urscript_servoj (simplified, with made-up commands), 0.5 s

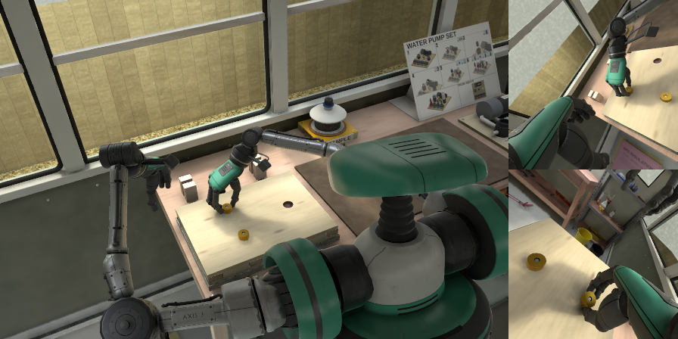R joints 101 -12 -83 41 111 -67 -48, 543 213 70, 1 0 -100, -11 99 0, 21, tips 15 29 124, 24 67 125, 6 64 124, -10 40 65, -21 39 59. L joints 63 82 -17 102 99 -89 -9, 470 391 229, 0 0 -100, -87 49 0, 70, tips 15 -4 124, 21 -89 126, 4 -90 125, -13 -90 122, -28 -92 108. Torso joints 188. Base. Camera -435 434 950, 76 -24 -60, -34 -94 -6
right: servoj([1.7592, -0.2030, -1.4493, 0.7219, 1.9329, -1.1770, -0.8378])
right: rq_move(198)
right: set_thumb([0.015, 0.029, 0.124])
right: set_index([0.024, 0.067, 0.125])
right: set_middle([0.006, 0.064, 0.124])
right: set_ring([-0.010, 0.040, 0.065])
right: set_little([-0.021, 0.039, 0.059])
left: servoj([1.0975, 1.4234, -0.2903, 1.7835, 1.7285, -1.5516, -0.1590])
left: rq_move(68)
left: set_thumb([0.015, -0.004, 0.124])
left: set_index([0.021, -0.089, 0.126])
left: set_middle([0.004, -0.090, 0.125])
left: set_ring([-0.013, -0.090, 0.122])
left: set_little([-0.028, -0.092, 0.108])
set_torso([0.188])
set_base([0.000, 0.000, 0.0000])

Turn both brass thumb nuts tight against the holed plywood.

right: servoj([1.8004, -0.0782, -1.5468, 1.0029, 1.7814, -0.9797, -0.3341])
right: rq_move(245)
right: set_thumb([0.019, 0.062, 0.110])
right: set_index([0.021, 0.048, 0.119])
right: set_middle([0.005, 0.052, 0.118])
right: set_ring([-0.010, 0.040, 0.059])
right: set_little([-0.020, 0.040, 0.055])
left: servoj([1.0960, 1.4239, -0.2905, 1.7813, 1.7291, -1.5504, -0.1613])
left: set_middle([0.004, -0.090, 0.126])
set_base([0.000, 0.000, 0.0004])
